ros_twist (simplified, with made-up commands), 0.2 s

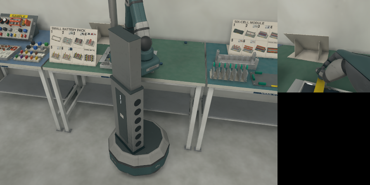R 146 461 972, -36 53 -77, 82 57 0, 0, tips 30 43 120, 17 60 124, 7 45 63. Base. Camera -867 -1197 1947, 46 63 -63, 80 -60 -1

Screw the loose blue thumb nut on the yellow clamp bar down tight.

twist: {linear: {x: -0.001, y: 0.001, z: 0.002}, angular: {x: 0.00, y: 0.00, z: 0.00}}
gripper: {position: 0.000}
thumb: {thumb_x: 0.013, thumb_y: -0.027, thumb_z: 0.004}
index: {index_x: -0.001, index_y: 0.043, index_z: 0.010}
middle: {middle_x: 0.000, middle_y: 0.000, middle_z: 0.000}
cmd_vel: {linear: {x: 0.001, y: 0.000}, angular: {z: 0.00}}
